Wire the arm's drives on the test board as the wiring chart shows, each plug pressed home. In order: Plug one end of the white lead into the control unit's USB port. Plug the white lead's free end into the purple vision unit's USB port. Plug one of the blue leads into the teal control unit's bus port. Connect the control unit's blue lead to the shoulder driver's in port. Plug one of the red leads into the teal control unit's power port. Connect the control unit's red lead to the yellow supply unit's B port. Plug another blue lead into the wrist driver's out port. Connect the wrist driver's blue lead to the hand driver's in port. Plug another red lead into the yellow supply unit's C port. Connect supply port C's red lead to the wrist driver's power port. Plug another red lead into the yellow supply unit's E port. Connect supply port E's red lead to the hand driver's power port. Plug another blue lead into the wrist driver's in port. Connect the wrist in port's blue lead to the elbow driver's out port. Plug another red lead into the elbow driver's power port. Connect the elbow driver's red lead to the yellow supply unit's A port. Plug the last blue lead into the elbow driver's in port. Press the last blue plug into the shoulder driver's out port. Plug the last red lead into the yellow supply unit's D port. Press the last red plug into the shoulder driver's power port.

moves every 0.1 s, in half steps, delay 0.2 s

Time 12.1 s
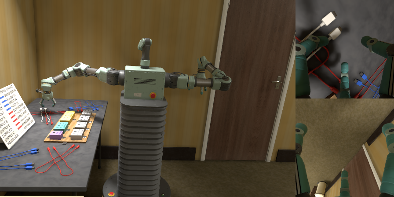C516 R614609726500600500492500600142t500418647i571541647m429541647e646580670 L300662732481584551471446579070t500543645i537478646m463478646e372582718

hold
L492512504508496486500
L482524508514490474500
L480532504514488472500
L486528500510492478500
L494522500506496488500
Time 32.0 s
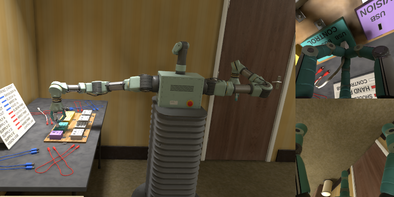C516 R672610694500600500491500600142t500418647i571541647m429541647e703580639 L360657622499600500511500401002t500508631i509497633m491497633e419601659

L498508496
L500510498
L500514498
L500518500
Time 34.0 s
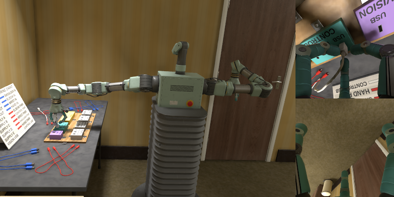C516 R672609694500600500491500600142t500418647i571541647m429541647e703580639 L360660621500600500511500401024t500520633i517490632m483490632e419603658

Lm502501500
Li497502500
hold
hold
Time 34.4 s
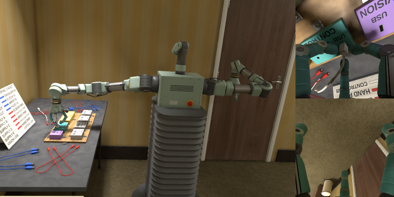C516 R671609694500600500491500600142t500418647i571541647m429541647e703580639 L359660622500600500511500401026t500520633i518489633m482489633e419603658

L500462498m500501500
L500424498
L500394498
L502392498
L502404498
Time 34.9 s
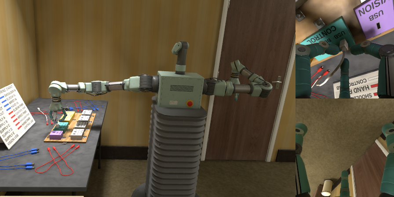C516 R671609694500600500491500600142t500418647i571541647m429541647e703580639 L359654622500600500511500401024t500520633i517490633m482490633e418599659

L502422496
L502452498
hold
hold
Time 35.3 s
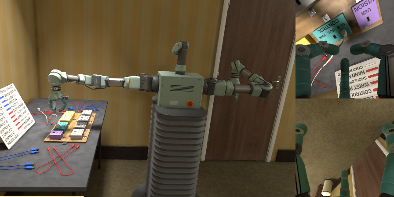C516 R672609694500600500491500600142t500418647i571541647m429541647e703580639 L359637622500600500511500401024t500520633i517490633m482490633e417589659

hold
hold
hold
B502502500
B508507500
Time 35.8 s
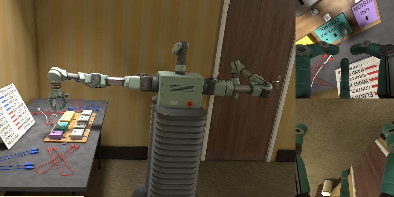C516 R671609694500600500491500600142t500418647i571541647m429541647e703580639 L359634622500600500511500401024t500520633i517490633m482490633e417587659

B516514500
B524522499
B531530499
B538535499
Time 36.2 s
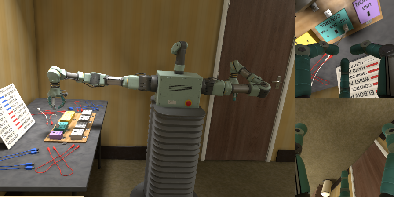C516 R668610698499600500491500600142t500418647i571541647m429541647e700580643 L356633625499600501511501401024t500520633i517490633m482490633e414587663

B543540500
B547543500
B549545499
B549545499
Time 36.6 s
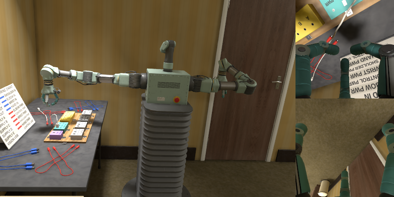C516 R650609714500600500491500600142t500418647i571541647m429541647e684580657 L338634642500600500511500401024t500520633i517490633m482490633e398587677

B548544499
B545542499
B541538499
B536533500
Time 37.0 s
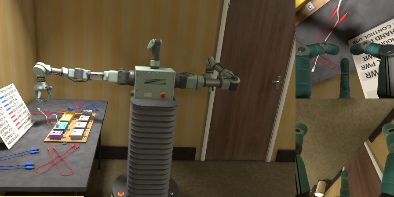C516 R629609733500600499492501600142t500418647i571541647m429541647e663580675 L316634662500600500511500401024t500520633i517490633m482490633e377587697

B530527500
B523521499
B514513499
hold
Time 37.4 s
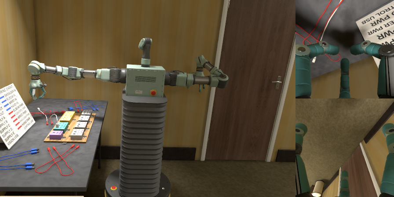C516 R614609746500600499492501600142t500418647i571541647m429541647e647580689 L302635676500600500511500401024t500520633i517490633m482490633e361587711

hold
hold
hold
hold
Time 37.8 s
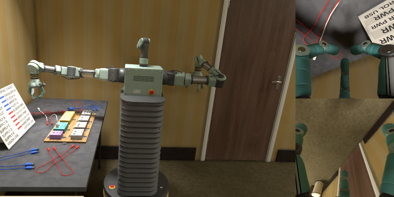C516 R613609747500600500492500600142t500418647i571541647m429541647e644580692 L300634677500600500511500401024t500520633i517490633m482490633e357587715

hold
hold
hold
hold
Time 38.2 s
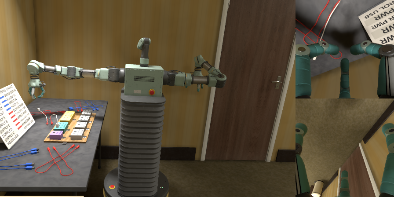C516 R612609748500600499492501600142t500418647i571541647m429541647e644580693 L300634678500600500511500401024t500520633i517490633m482490633e358587715

hold
hold
hold
L484498530508474504500
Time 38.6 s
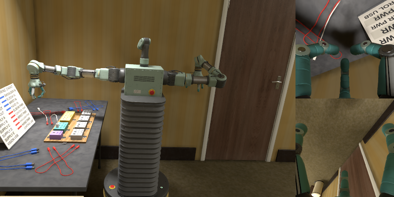C516 R612609748500600500492500600142t500418647i571541647m429541647e644580693 L300634678500600500511500401024t500520633i517490633m482490633e357587715

L468498564518448510500
L454498592526428512500
L450496602530420510500
L446496606532418506500
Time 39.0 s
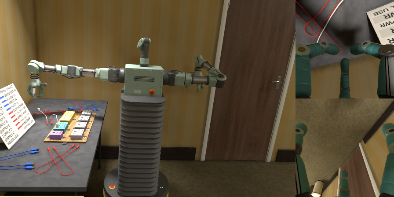C516 R612609748500600500492500600142t500418647i571541647m429541647e644580693 L296634685496600506530507405024t500520633i517490633m482490633e358586716

L446498606536418504500
L446506606538418500500
L450520602542418498500
L456548588544420494500
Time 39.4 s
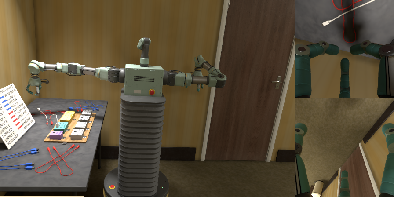C516 R612609748500600500492500600142t500418647i571541647m429541647e644580693 L286634705485596522572526436024t500520633i517490633m482490633e359581719

L466574568546422492500
L478594540546428490500
L490600516542436488500
L498590500528458492500
